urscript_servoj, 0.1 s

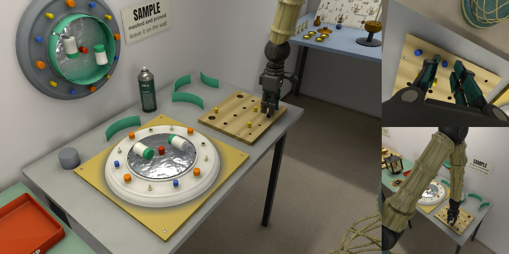R joints 152 26 -37 136 -10 -8 -8, 383 -525 48, -1 1 -100, 43 90 0, 34. Torso joints 630. Base. Camera 577 495 691, 9 -80 -59, -100 -9 -3
servoj([2.6549, 0.4525, -0.6503, 2.3667, -0.1824, -0.1413, -0.1442])
rq_move(179)
set_torso([0.630])
set_base([0.000, 0.000, 0.0000])

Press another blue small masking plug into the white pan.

servoj([2.6454, 0.4569, -0.6475, 2.3640, -0.1825, -0.1341, -0.1440])
set_base([0.000, 0.000, 0.0004])
